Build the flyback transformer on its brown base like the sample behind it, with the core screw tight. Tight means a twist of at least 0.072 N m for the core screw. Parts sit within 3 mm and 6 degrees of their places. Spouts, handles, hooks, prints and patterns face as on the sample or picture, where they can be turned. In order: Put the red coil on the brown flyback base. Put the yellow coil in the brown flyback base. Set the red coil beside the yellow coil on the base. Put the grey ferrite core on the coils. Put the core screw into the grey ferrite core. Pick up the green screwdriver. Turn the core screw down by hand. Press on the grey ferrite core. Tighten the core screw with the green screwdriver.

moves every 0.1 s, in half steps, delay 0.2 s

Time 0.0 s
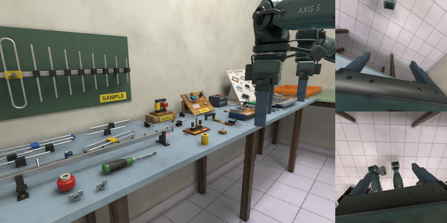C514 R621532425500600499553501585110e682489468 L557530358501600500447500415110e573488286

hold
B503500499
B511500498
B522499495
B534498493
B544498491
B551498489
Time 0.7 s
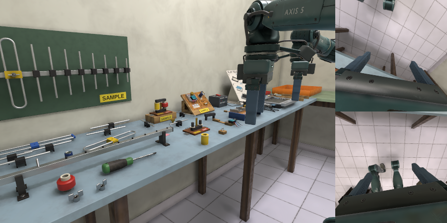C514 R615532431500600499554501584110e676489473 L550530365501600500446500416110e566488292

B558498487
B563497487
B566497486
B565497486
B564497486
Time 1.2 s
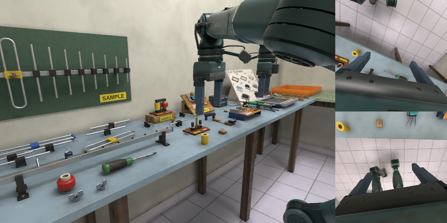C514 R593533452500600499558501582110e656489491 L525530390501600500442500419110e537488317

B561497487
B557497488
B551498489
B542498491
B532499493
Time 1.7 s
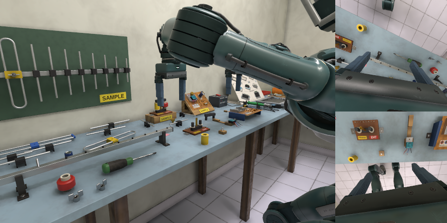C514 R572533476500600499562501579110e637489512 L501530416501600500438500422110e509488343

B522499495
B511500498
hold
hold
hold
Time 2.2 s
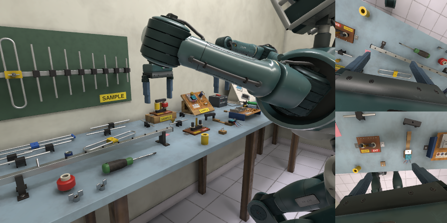C514 R565533483500600499563501578110e631489518 L493530425501600500437500423110e501488351

hold
hold
hold
R491506483500504500460 L486504486500500500460
R480514463500508500460 L470510468500502500460
R471520446500518500460 L451518449500510500460
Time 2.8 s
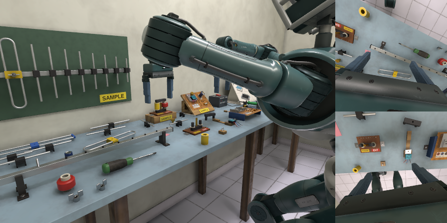C514 R565533482500600499564501577110e630488518 L493530424501600500437500423106e501488350

R465524437500530500460 L437524435500516500460
R465526435500538500460 L429526429500522500467
R465526435500540500460e442484469 L427526425498526500500e506522450
R465526435500540500500 L424526423498526502500e507518456
R465524435500538502500 L424524423498526502500e508520460
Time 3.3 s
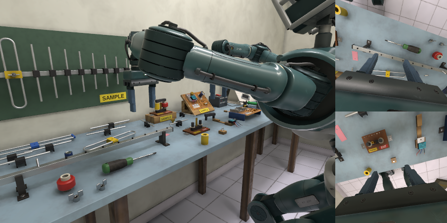C514 R556539465500600499582500557065e615486512 L476536407501600500425501434061e501495337

R465524435500538502500 L424526421498526500500e507520466
R465524437500540500500 L424526423500526500500e506518473
R466528439500540500500 L427526425500528502500e503518479
R466532439500540502500 L426528423498528502500e502516486
R468540440500538502500 L427528425498526500500e499512496
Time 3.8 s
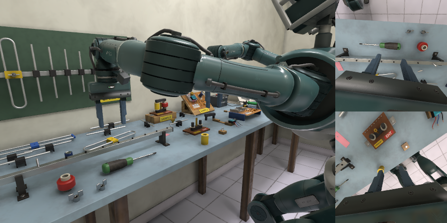C514 R546546447500600500597500523043e599484500 L455543386501600500411501454055e503501329

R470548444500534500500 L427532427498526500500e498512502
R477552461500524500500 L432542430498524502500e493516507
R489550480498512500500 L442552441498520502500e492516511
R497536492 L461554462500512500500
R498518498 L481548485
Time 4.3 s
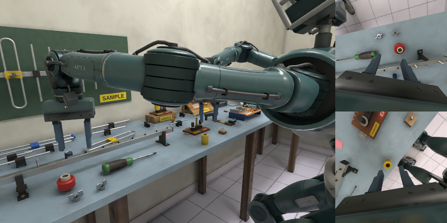C514 R540559435501600500600499497043e588487490 L437554367500600500403500475055e502505330

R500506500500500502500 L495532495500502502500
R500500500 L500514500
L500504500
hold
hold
